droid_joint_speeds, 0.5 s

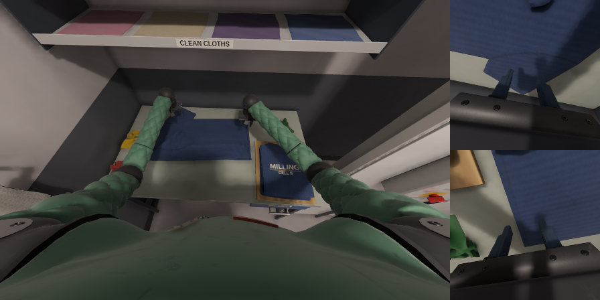R joints 33 22 -41 86 33 -94 36, 814 -143 881, 9 -1 -100, 1 100 0, 51. L joints 30 21 -19 75 24 -84 11, 913 338 882, 25 0 -97, 1 100 0, 45. Torso joints 919. Base. Head 0 58. Camera 135 1 1663, 52 0 -85, 0 -100 0

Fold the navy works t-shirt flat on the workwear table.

[0.03, -0.02, 0.01, -0.06, 0.00, 0.01, -0.03, 0.54, 0.06, -0.03, -0.01, -0.10, -0.01, 0.04, -0.02, 0.62, 0.000, 0.000, 0.000, 0.000, 0.00, 0.00]
